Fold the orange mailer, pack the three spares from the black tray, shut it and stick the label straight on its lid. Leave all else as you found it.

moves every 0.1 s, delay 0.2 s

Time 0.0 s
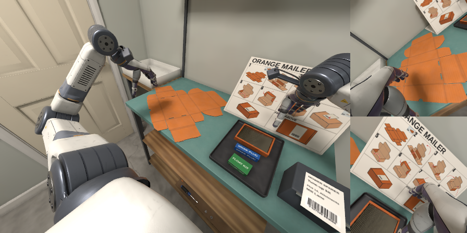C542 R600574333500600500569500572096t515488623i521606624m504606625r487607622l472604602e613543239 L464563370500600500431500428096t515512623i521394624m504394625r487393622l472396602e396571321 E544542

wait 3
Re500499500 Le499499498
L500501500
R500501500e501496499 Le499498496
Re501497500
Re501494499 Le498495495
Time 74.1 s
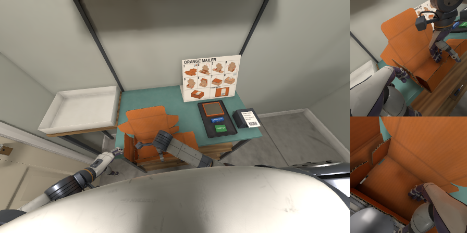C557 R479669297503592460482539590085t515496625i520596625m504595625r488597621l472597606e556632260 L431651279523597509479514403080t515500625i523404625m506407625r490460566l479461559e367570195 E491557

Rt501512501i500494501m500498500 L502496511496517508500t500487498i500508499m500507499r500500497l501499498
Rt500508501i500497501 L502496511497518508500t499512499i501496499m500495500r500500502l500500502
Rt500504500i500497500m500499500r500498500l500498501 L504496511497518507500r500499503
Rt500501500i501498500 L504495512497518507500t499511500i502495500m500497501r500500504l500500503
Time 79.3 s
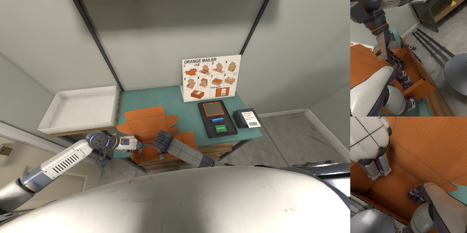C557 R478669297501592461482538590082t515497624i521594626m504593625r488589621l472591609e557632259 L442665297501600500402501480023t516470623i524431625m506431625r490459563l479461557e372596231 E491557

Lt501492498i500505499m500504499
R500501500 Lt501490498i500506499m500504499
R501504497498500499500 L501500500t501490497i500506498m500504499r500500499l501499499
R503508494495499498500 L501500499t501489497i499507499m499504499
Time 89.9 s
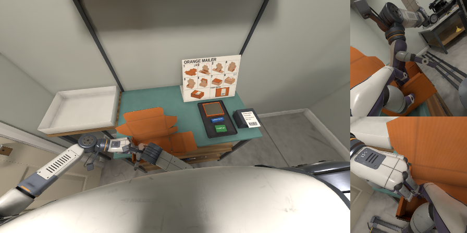C557 R446666287454580463488536593096t515489623i521603625m504605625r488605622l472604603e547633247 L440665296537593504408537490005t516462622i524441624m507442623r490457556l478458551e374598225 E491557

hold
hold
hold
hold
hold
Ri507487503 Lt499473487m499505498
hold
hold
hold
hold
Rr497504499
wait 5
Rr498505499
hold
hold
hold
Lm500504498
hold
hold
hold
hold
R503499497498494503500r498505498
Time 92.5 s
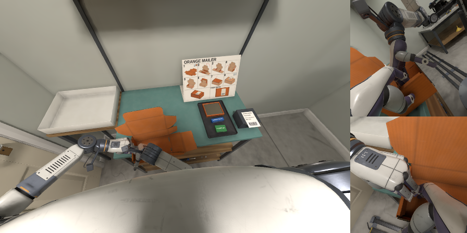C557 R446666287454581463488536593096t515489623i521603625m504605625r487606622l472604603e546633247 L439665295536593504408537490005t516462622i524441624m507442624r490457556l478458551e374598225 E491557

R514497500499491502500i507486503r498504498
R524494503500490499500 Lt498472486
R528492505502490494500t500501500m500499500r498500500l500499500 L503500503
R532489506503491489500i502493501r501497501 L501501504500499501500t500473486i496519492m499513495
R533488507505492485500t500503501i498499501m500496500r502493502l500498501 L499501504t505474487i496517493m498518493
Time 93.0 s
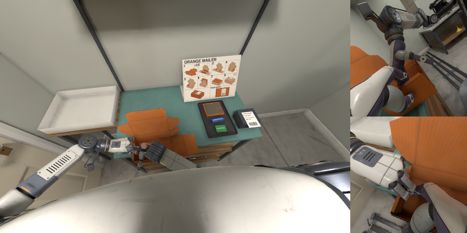C557 R451665287457580459482537591096t515489623i527596627m504605625r486610620l472604603e552633249 L441665295537593504408538490005t514460622i525440624m507438625r490457556l478458551e374598225 E491557

R530485508507495485500i496509499e509498519 L499500505499498501500
R526482508510498486500t500505501i494508498m500495500r501493501e506498517 L499500505499498502500t509473487i497515494
R523480507511499487500t500508501i495506498m500500501l500497502 L499500506500498502500
R522481506510499488500t500505500m500495500r500497500l500500501 L499500505500498502500
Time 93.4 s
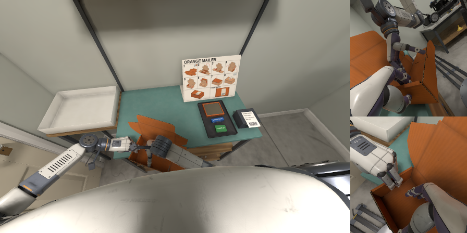C557 R464660290475589462480534592091t515491624i526593628m504602625r487604622l472602603e556632256 L441665297536593504408537488004t509459621i523444623m506437626r490457556l478458551e374599226 E491557

R522481507510500488500t500503500m500498500r500497500l500496502 L499500503t510472486
R521482506510500488500t500512502i499494501m500494500
R513488504507500492500t500503500i499500500m500499500
R506496502t500509500i500497500m500497500 Lt510471485
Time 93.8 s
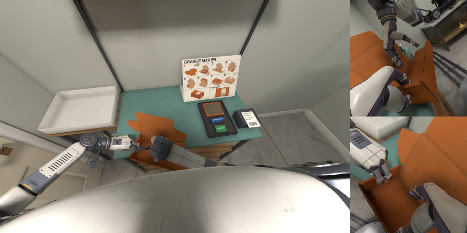C557 R474653293491596475484523596085t515498624i521598626m504598625r487599622l472599605e558631261 L440665299534594505407534486004t509460622i523444624m506437626r490457556l478458551e374599226 E491557

R501500501t500495499i500504499m500499500
Rt500493499i501500499m500501500
Rm500501500 Lt511471485m499517492
hold
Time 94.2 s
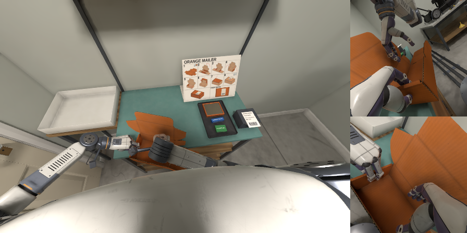C557 R478650295498598481485518597075t515506625i521596626m504595625r487597622l473595607e558631263 L440665299534594505407534486004t510460622i523444624m506437626r490457556l478458551e374599226 E491557

hold
R499500499
L500500499t512471485
hold
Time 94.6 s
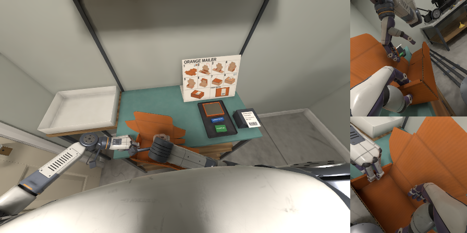C557 R478650295498598481485518597083t515498624i521596625m504596625r487597622l473595607e558631263 L440665299534594505407534486004t511460622i523443624m505438626r490457556l478458551e374599226 E491557

R500500499
hold
hold
L501501501500504506500t509476489i498514494m501512494e497496509
